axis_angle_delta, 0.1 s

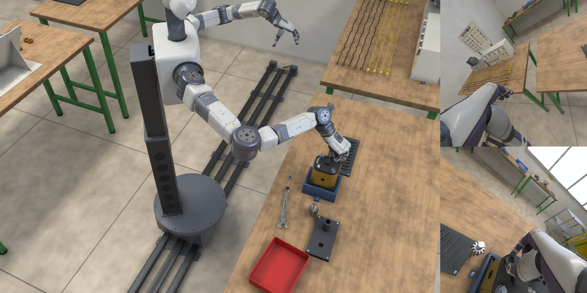R 615 -481 183, -1 -1 -100, 76 -65 0, 4, tips 16 33 124, 16 60 125, 6 44 66, -10 41 58, -22 41 53. L 590 205 298, 0 0 -100, -100 0 0, 96, tips 15 12 123, 21 -106 124, 4 -106 125, -13 -107 122, -28 -104 102. Base. Camera 9 -1438 1372, 9 68 -73, 99 -17 -3

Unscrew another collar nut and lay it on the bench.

right position: 0.1 -0.1 0.1; rotation: 0.01 -0.01 1.00 26.5; gripper: 0.0; thumb: 0.1 1.2 -0.4; index: 0.2 -1.3 -0.4; middle: 0.0 0.0 -0.2; ring: 0.0 0.0 -0.1; little: 0.0 0.1 -0.1
left position: 0.0 0.0 0.0; rotation: 0.95 0.26 0.14 0.1
base: 0.0 0.0 0.0
